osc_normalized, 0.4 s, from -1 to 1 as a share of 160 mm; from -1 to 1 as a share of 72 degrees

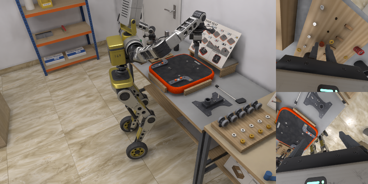R 392 -361 440, 0 0 -100, -38 -93 0, 110. L 320 404 67, 0 0 -100, 86 51 0, 25. Base. Camera -192 -1509 1127, 13 77 -62, 97 -22 -7

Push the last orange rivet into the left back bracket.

[0.000, 0.000, 0.000, 0.000, 0.000, 0.000, -1.00, -0.002, -0.002, -0.075, 0.002, 0.001, -0.001, 0.55, 0.000, 0.000, 0.000]
